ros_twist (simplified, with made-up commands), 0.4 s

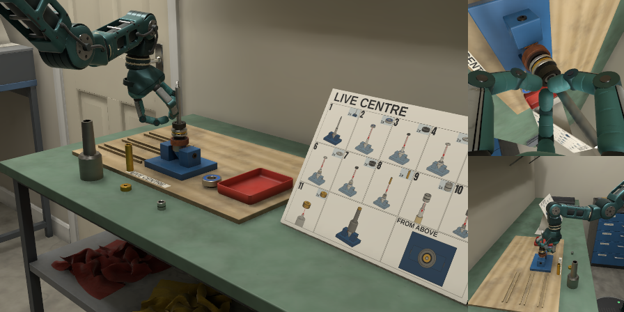R 624 46 141, 36 -41 -84, 55 -64 55, 8, tips 0 -14 136, 10 6 135, -9 5 135. Camera -484 -966 552, 76 56 -32, 59 -80 -1

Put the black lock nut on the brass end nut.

twist: {linear: {x: 0.000, y: 0.000, z: 0.000}, angular: {x: 0.00, y: 0.00, z: 0.00}}
gripper: {position: 0.017}
thumb: {thumb_x: 0.000, thumb_y: 0.000, thumb_z: 0.000}
index: {index_x: 0.016, index_y: 0.008, index_z: 0.014}
middle: {middle_x: -0.017, middle_y: 0.009, middle_z: 0.012}
